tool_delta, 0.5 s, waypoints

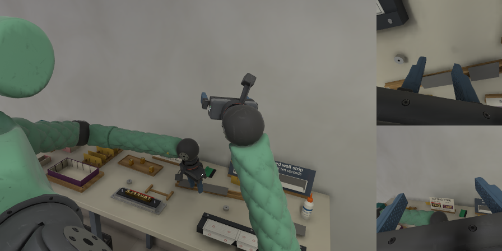R 115 267 747, -6 7 100, 100 5 5, 110. L 67 754 977, 22 97 15, -65 3 76, 42. Camera 859, 2 43 90, 100 -4 0

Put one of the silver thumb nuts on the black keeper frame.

R500501499500500500500 L433419538490526440500
